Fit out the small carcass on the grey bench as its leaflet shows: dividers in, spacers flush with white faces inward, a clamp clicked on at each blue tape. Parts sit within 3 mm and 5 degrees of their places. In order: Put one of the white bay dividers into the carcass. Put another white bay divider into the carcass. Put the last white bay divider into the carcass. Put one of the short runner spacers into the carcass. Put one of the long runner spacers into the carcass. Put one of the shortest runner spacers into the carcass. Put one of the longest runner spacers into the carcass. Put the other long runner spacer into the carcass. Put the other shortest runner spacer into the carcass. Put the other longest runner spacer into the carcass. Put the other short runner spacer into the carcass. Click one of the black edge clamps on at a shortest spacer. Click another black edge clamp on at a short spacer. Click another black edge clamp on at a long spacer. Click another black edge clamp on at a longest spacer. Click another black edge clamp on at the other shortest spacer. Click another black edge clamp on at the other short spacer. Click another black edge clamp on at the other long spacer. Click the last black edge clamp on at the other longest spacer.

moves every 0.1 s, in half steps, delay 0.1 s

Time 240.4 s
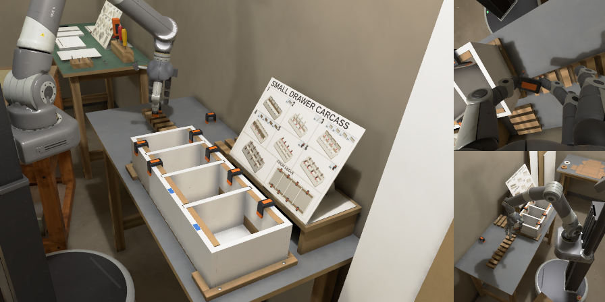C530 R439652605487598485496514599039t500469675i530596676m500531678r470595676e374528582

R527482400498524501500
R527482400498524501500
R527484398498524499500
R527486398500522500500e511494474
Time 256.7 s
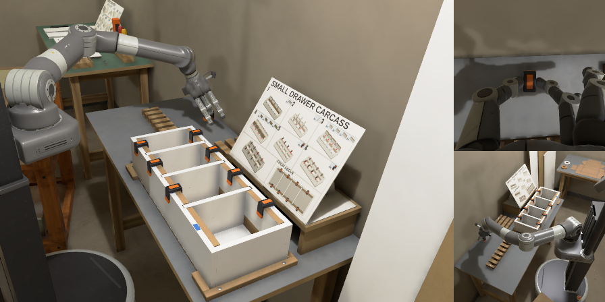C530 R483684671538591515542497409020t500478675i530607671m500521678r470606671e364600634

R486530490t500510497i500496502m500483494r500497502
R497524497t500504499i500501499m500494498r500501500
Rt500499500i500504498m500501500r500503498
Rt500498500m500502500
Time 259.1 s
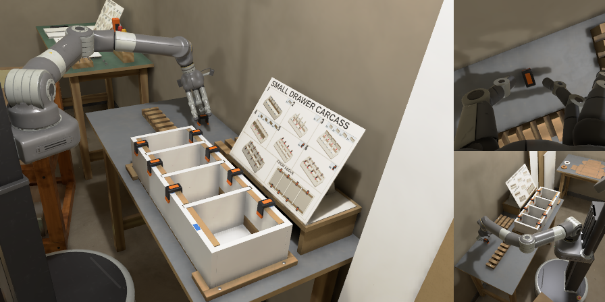C530 R479678669533595500507497400054t500461676i530625657m500537678r470623659e364602634

R502496501501534511500
R502496501501536511500
R502496501501536511500
R504498501502536509500
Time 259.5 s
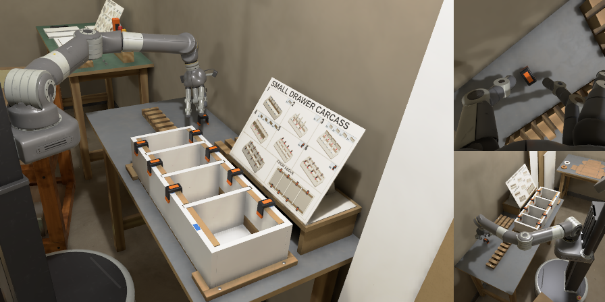C530 R479678669524597493479498402054t500461676i530625657m500537678r470623659e372604633

R504498501504536509500e537512491
R502496501506534510500
R502496499506534510500
R502496499506536508500
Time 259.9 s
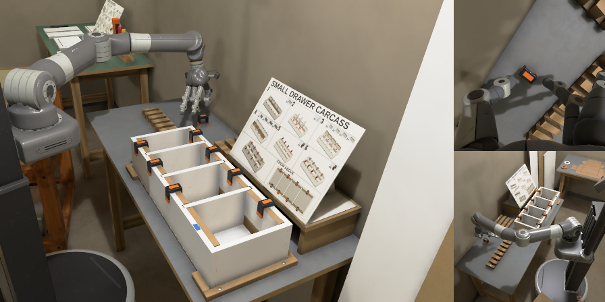C530 R479677669515598490453498412054t500461676i530625657m500537678r470623659e381606632

R502498501506536508500
R502496501506536508500
R502496499506534508500
R502496499508534508500
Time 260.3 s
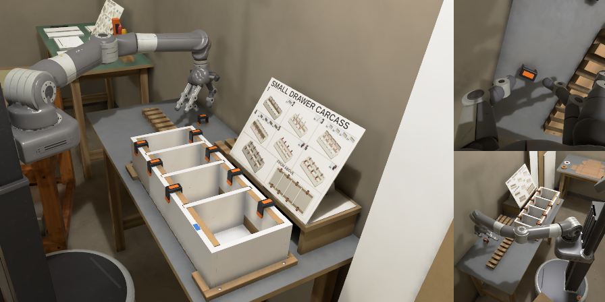C530 R479676669506599491430498429054t500461676i530625657m500537678r470623659e387606630

R502498499509536506500
R501498498509534505500
R501498498507526504500
R500496500503518503500e502508499
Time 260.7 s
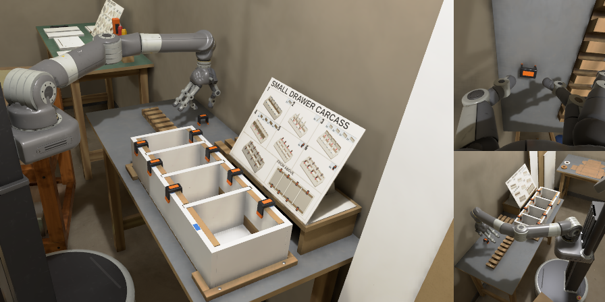C530 R479676669499600497413498450054t500461676i530625657m500537678r470623659e391605628

R500498500502510501500
R500502500502504501500
R500500500
hold
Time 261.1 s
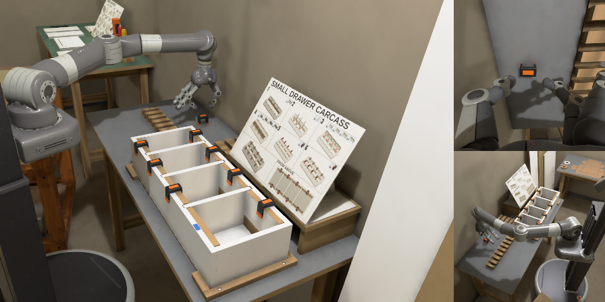C530 R479676669498600499409498458054t500461676i530625657m500537678r470623659e391606628

hold
hold
R501518498500498500500
R502538499500496500500
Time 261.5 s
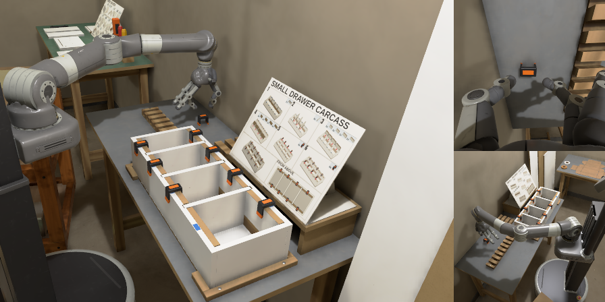C530 R479676669498600499409498458054t500461676i530625657m500537678r470623659e391606628

R502548499500496500500
R501548498500496500500t500504500m500496500r500502498
R501542498t500505500m500495500
R500534500t500505500m500495500
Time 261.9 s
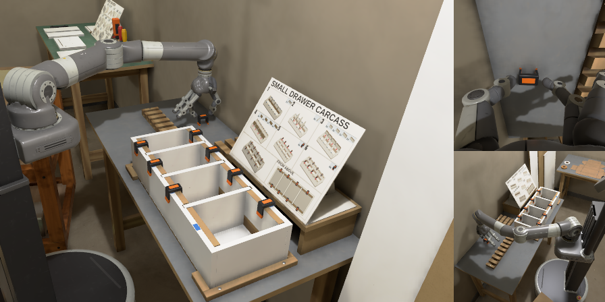C530 R479686669498600499411497455051t500462676i530625657m500536678r470622659e392611628

R500522500t500505500m500495500
R500508500t500505500m500495500
R500502500t500505500m500495500
Rt500505499m500493498
Rt500515495i500496503m500476492r500499500
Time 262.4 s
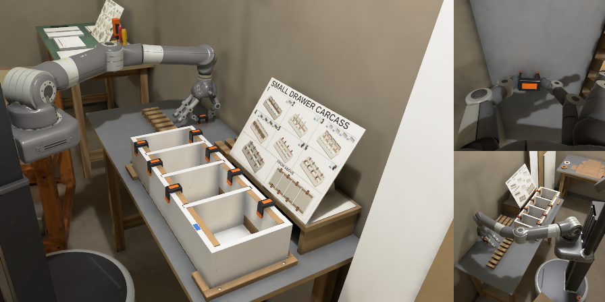C530 R480690669498600499411498455041t500467676i530625657m500531678r470622660e392613628

Rt500525491i500493506m500462484r500496504
Rt500528489i500493506m500459481r500493506
Rt500529489i500492506m500458481r500493505
R500496500i500492506r500493505
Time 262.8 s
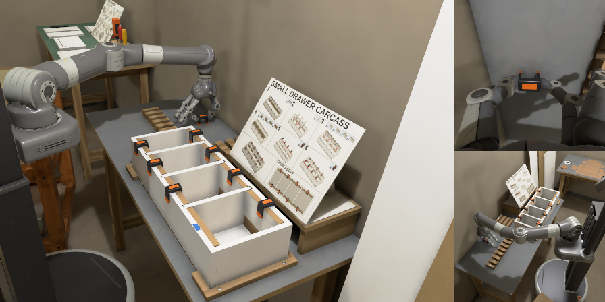C530 R480690669498600499411498455037t500469675i530618662m500529677r470616665e392614628

R500470500i500492506r500493505
R501440498i500492505r500493505
R499416487500496500500i500492505e496456501
R501404473500490500500i500493504r500498501e492446500
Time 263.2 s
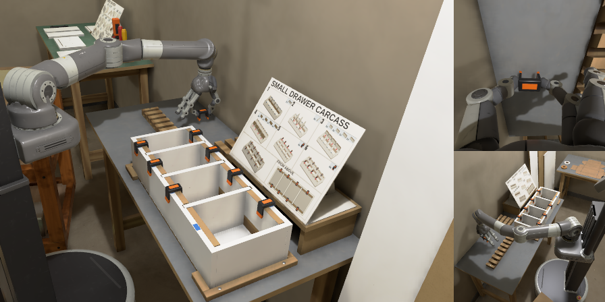C530 R480684669498600499411498455037t500469675i530610669m500529677r470609670e391610628

R503412451500478500500i500492504r500501499e485440500
R503426428498468501500
R504442414498464501500i500494503
R505452410498464501500i500494503
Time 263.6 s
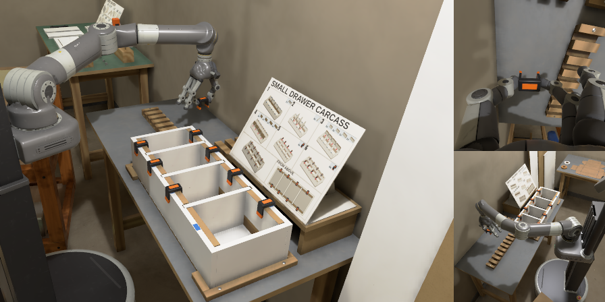C530 R480663656498600499421498439037t500469675i530600674m500529677r470603673e387597629

R503458410498462501500
R505460410498462499500
R505464410498462499500
R505466410498462501500
